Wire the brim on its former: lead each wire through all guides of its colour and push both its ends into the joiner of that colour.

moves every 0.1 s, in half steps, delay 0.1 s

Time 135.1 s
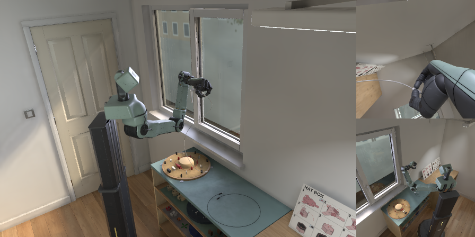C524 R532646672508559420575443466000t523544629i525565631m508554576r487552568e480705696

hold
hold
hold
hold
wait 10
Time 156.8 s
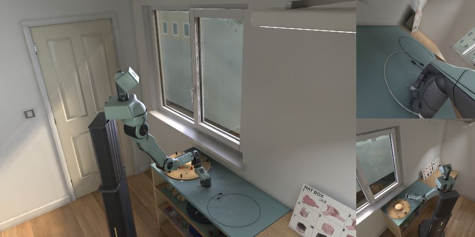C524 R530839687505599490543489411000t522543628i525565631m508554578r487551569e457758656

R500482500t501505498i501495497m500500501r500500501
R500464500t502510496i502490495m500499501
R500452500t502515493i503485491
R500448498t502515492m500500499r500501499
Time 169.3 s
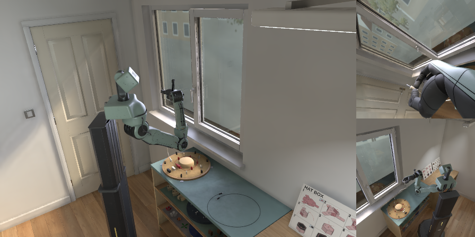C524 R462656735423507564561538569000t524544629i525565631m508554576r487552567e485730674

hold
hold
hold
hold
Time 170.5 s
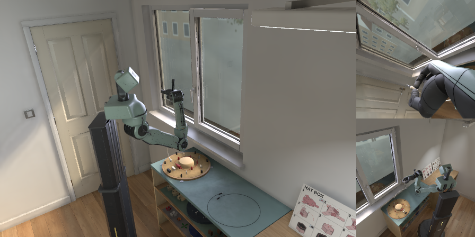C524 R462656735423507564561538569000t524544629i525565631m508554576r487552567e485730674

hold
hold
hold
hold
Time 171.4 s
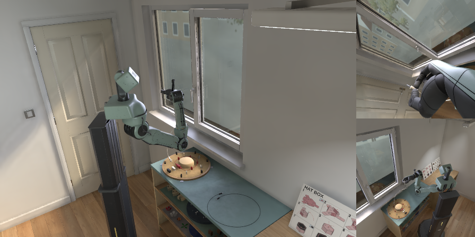C524 R462656735423507564561538569000t524544629i525565631m508554576r487552567e485730674

R495512512500504502500
R492518516499504504500
R490520519499506504500
R490520519499506504500
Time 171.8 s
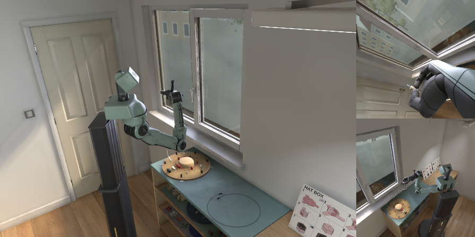C524 R461658737424506565562539568000t524544629i525565631m508554576r487552567e481732674

R492520518499506502500
R494520516499506502500
R495514512499504502500
R496508507
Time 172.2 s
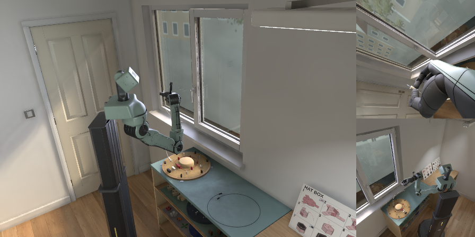C524 R459663741427505568564542565000t524544629i525565631m508554576r487552567e475737675

R499504502500502500500
hold
hold
R500498500
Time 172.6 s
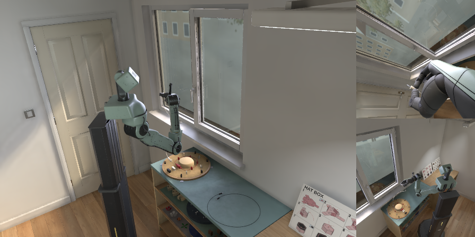C524 R459664742428505569564542564000t524544629i525565631m508554576r487552567e474738675

hold
hold
hold
hold
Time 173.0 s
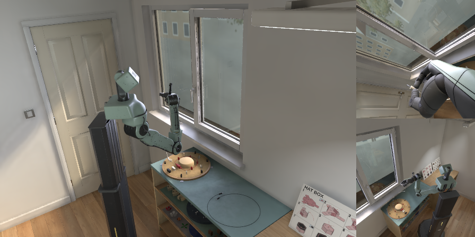C524 R459664742428505569564542564000t524544629i525565631m508554576r487552567e474738675

hold
hold
hold
hold
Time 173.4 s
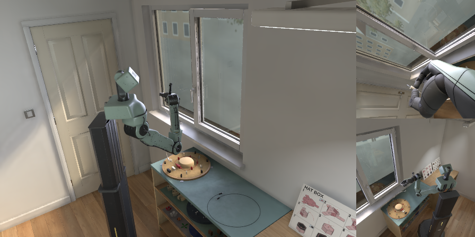C524 R459664742428505569564542564000t524544629i525565631m508554576r487552567e474738675

hold
hold
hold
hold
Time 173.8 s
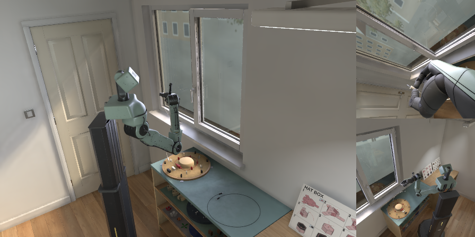C524 R459664742428505569564542564000t524544629i525565631m508554576r487552567e474738675

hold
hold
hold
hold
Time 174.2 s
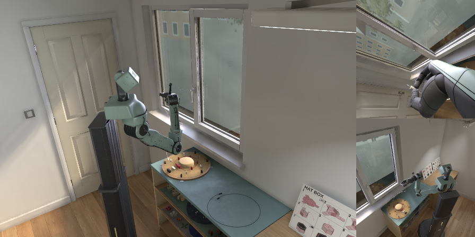C524 R459664742428505569564542564000t524544629i525565631m508554576r487552567e474738675

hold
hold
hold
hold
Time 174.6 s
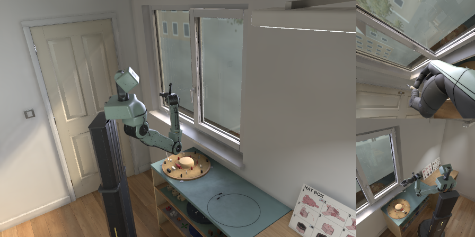C524 R459664742428505569564542564000t524544629i525565631m508554576r487552567e474738675

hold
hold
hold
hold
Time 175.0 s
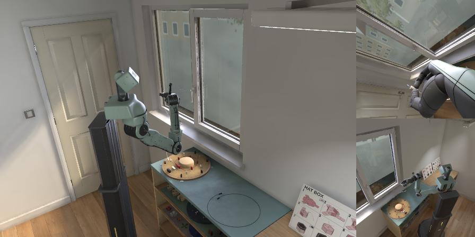C524 R459664742428505569564542564000t524544629i525565631m508554576r487552567e474738675

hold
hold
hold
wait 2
Rt500515492
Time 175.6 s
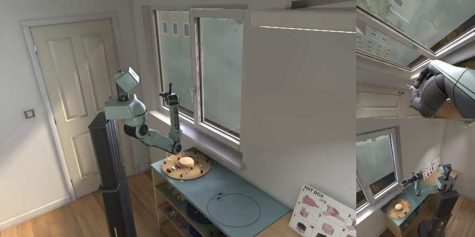C524 R459664742428505569564542564000t524544629i525565631m508554576r487552567e474738675

hold
hold
hold
hold
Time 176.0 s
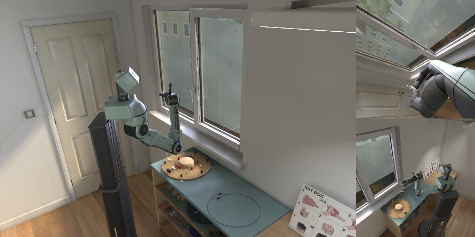C524 R459664742428505569564542564000t523544629i525565631m508554576r487552567e474738675

hold
hold
hold
hold
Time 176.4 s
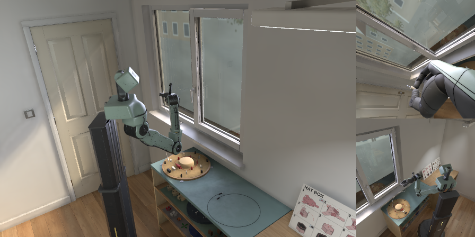C524 R459664742428505569564542564000t523544629i525565631m508554576r487552567e474738675

hold
hold
hold
hold
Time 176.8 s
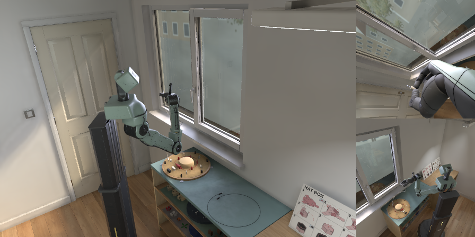C524 R459664742428505569564542564000t523544629i525565631m508554576r487552567e474738675

hold
hold
hold
hold
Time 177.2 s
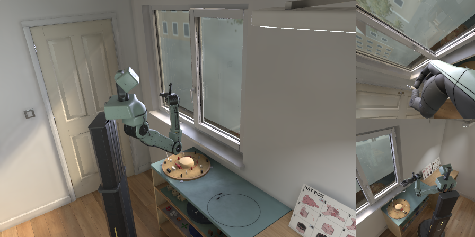C524 R459664742428505569564542564000t523544629i525565631m508554576r487552567e474738675

hold
hold
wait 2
R497506505499500502500
R494514510497502503500
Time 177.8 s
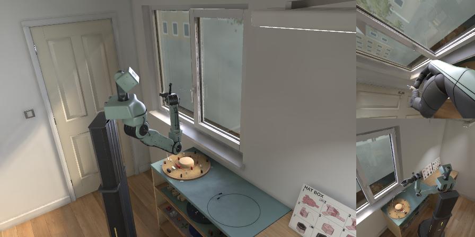C524 R459664743428505569564542564000t523544629i525565631m508554576r487552567e474738675

R490524519495504505500
R486532526493506506500
R486534526491506506500
R487530522493506506500
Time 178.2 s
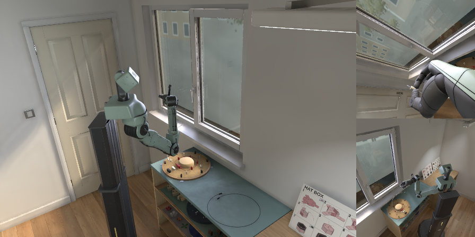C524 R456670747430505571564548560000t523544629i525565631m508554576r487552567e469741676

R493526512
R499520504498502500500
R500516500
R500514500
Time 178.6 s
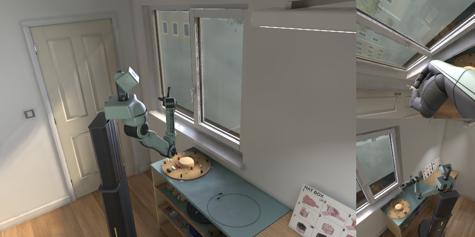C524 R455675750432505573565551557000t523544629i525565631m508554576r487552567e464744675

R500516500
R500516500
R501518498
R503520495
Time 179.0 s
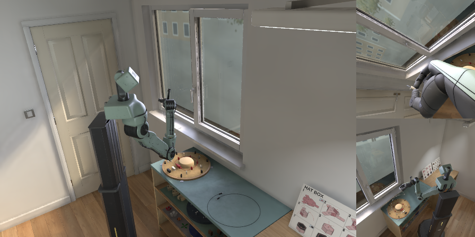C524 R455678750432505573565551557000t523544629i525565631m508554576r487552567e462747672

R503526495
R505534495
R505552495
R503564495
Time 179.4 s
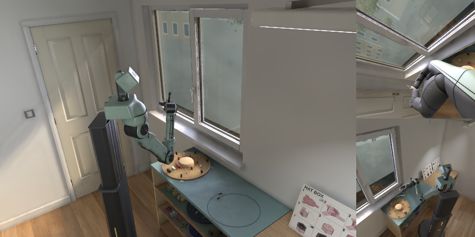C524 R456685749432505573565550557000t523544629i525565631m508554576r487552567e459751667

R503574495
R505578495
R511576493497502495500
R517574494493504489500
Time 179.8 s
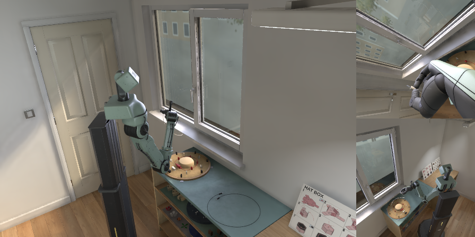C524 R457700748432505573565550557000t523544629i525565631m508554576r487552567e451761654

R525568494489504480500
R533562492485504473500
R537558493483506471500
R535554493485506473500
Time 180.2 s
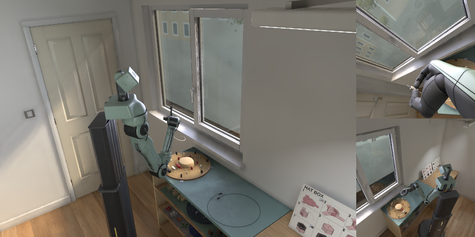C524 R462716746435521573573545552000t523544629i525565631m508554576r487552567e447764647

R525542494488504478500
R516528496492504485500
R506512499496502493500
hold
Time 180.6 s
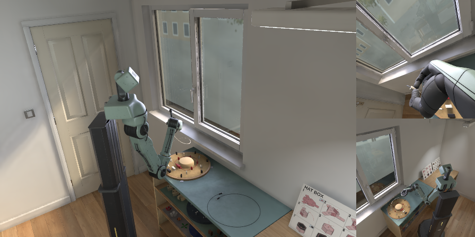C524 R469726745442537573581537545000t523544629i525565631m508554576r487552567e445765645

R500500500
hold
hold
hold
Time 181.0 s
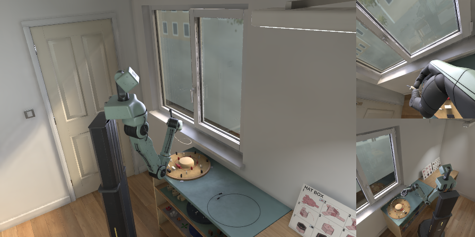C524 R469727745443538573582536545000t523544629i525565631m508554576r487552567e445765645

hold
hold
hold
hold
hold
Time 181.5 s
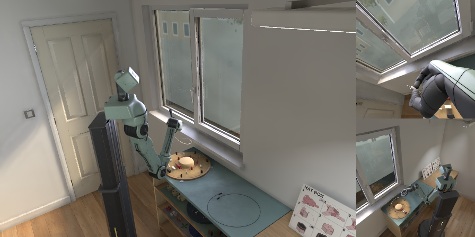C524 R469727745443538573582536545000t523544629i525565631m508554576r487552567e445765645

hold
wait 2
R504510501498500500500
R507522504498500499500
R514540507495502497500
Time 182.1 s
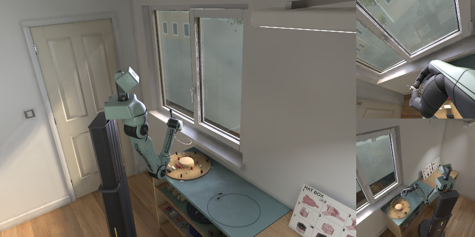C524 R470728745443539572582537545000t522544629i525565631m508554576r487552567e445765645

R519556510493502498500
R521564511493502498500
R521562511495502497500
R515546509
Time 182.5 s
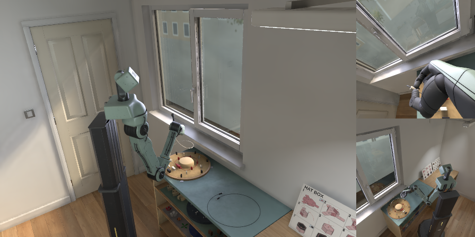C524 R474741748444543571583537542000t522544629i525565631m508554576r487552567e443767641

R510528506498502499500
R504512501
hold
R500500500
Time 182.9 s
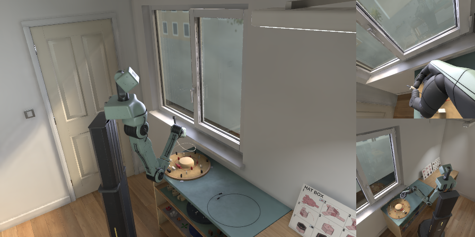C524 R476746748445544571583537541000t522544629i525565631m508554576r487552567e441767640

hold
hold
R500500500
hold
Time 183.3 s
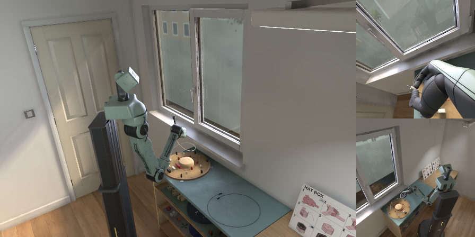C524 R476746749445544571583537541000t522544629i525565631m508554576r487552567e441767640

hold
hold
hold
hold
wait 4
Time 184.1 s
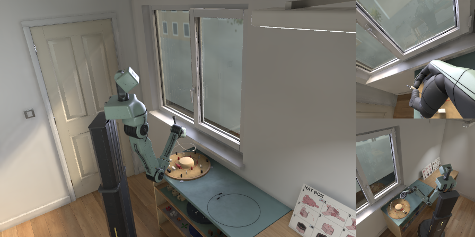C524 R476746749445544571583537541000t522544629i525565631m508554576r487552567e441767640

hold
R500504502497496497500
R503510505494492493500
R504520509491488488500
R505528513487486483500
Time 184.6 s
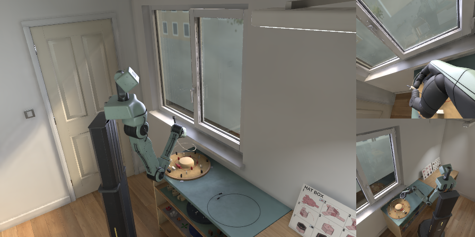C524 R476748749444549567583535543000t522544629i525565631m508554576r487552567e442767641

R507532511487482481500
R509532504489478482500
R514536490492476483500
R518536479496472484500
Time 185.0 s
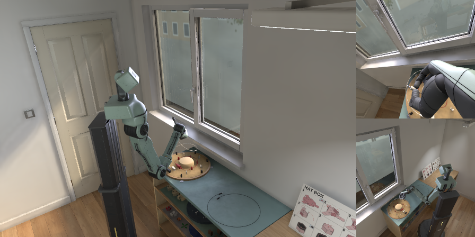C524 R478756750443562554580528553000t522544629i525565631m508554576r487552567e445765644

R518536475499470486500
R518536475499472486500
R518538475500474484500
R517542475500474484500
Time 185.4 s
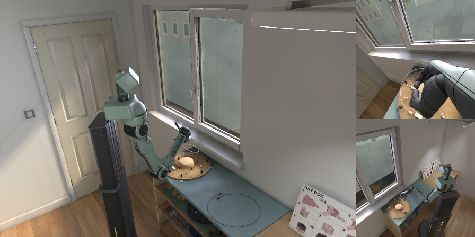C524 R482765744440569540569521569000t522544629i525565631m508554576r487552567e447765643

R517548477503480479500
R520554481506486474500
R520556483507492471500
R517552485508494473500
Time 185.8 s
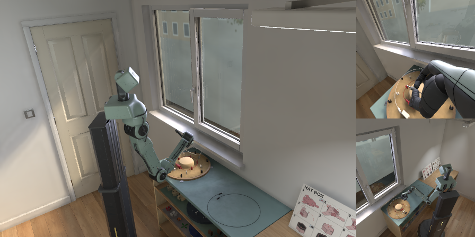C524 R486776739448578533561507579000t522544629i525565631m508554576r487552567e446767639

R512542489507496480500
R508528492505498486500
hold
R502502500500500498500
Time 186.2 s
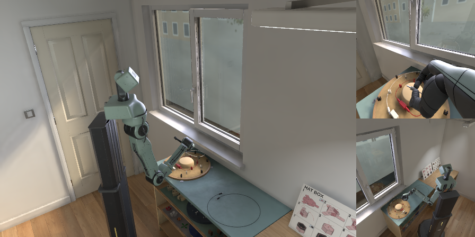C524 R489784737458583535559496581000t522544629i525565631m508554576r487552567e441769633

R500500500
hold
hold
hold
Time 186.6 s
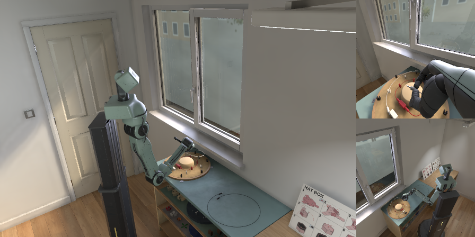C524 R489784737458584535559496581000t522544629i525565631m508554576r487552567e441769633

hold
hold
hold
hold
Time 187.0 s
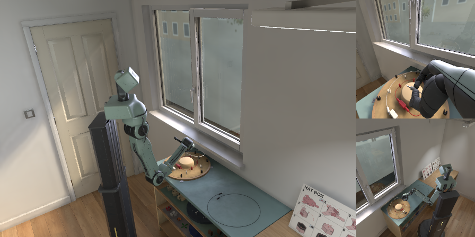C524 R489784737458584535559496581000t522544629i525565631m508554576r487552567e441769633

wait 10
Rt502515492
hold
R500506498501498498500
R497512497503496495500
R494522491502490491500
R493532487503486487500
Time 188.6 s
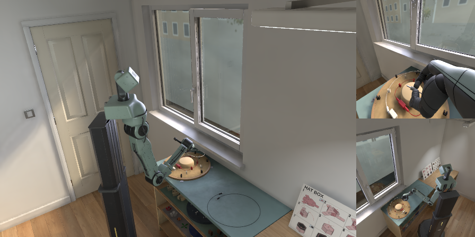C524 R489786737459584535558494581000t522544629i525565631m508554576r487552567e440769632

R493540489503488487500
R492546492501492489500
R493546496502498491500
R494546499501502494500
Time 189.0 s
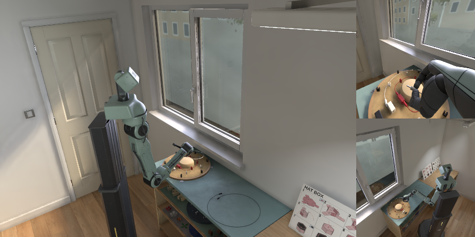C524 R487794734464587533550488586000t522544629i525565631m508554576r487552567e437770629

R494548501499506494500
R495548503497506495500
R490546502495504495500
R487544499493502496500
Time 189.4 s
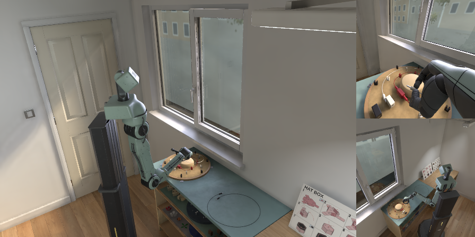C524 R486805735469589533551487585000t522544629i525565631m508554576r487552567e433770627

R483538496488498495500
R478532493484492496500
R480522495484492496500
R486512495487494497500
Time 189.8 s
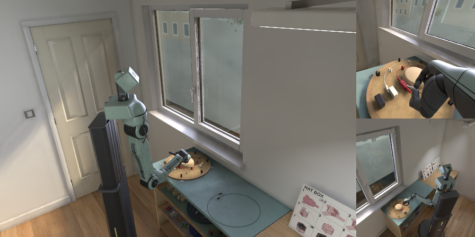C524 R483814734471592525549492587000t522544629i525565631m508554576r487552567e432770626

R493506498494496499500
hold
R500500498500498500500
hold
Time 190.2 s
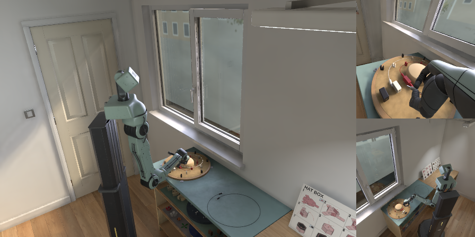C524 R481816733471594518547497588000t522544629i525565631m508554576r487552567e433770627

hold
hold
hold
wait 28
R500508502
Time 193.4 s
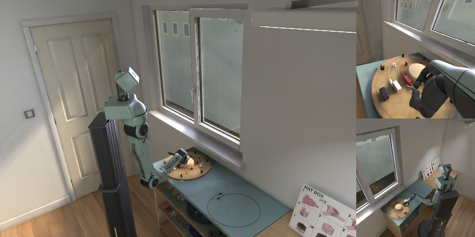C524 R481816733471594518546497589000t522544629i525565631m508554576r487552567e433770627

R502518501
R502522501
R500524500500500502500
R496522499
